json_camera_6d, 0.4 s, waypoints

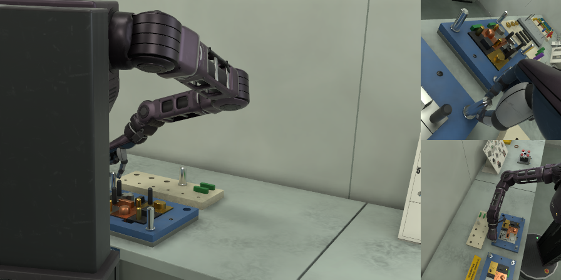R -262 91 1517, -8 97 25, -96 -14 23, 8, tips 13 24 104, 13 53 106, 5 38 53, -8 36 47, -18 35 43. Base. Camera 1371, 3 -97 -25
{"arm": {"position": [-0.262, 0.091, 1.517], "rotation": [-0.256, 0.221, -0.941, -0.963, -0.139, 0.229], "gripper": 0.008, "thumb": [0.013, 0.024, 0.104], "index": [0.013, 0.053, 0.106], "middle": [0.005, 0.038, 0.053], "ring": [-0.008, 0.036, 0.047], "little": [-0.018, 0.035, 0.043]}, "base": [0.000, 0.000, 0.000]}

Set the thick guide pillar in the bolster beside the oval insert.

{"arm": {"position": [-0.242, 0.060, 1.519], "rotation": [-0.312, 0.220, -0.924, -0.948, -0.128, 0.290], "gripper": 0.020, "thumb": [0.013, 0.017, 0.104], "index": [0.013, 0.062, 0.106], "middle": [0.005, 0.037, 0.060], "ring": [-0.008, 0.034, 0.054], "little": [-0.017, 0.033, 0.048]}, "base": [0.000, 0.000, 0.000]}
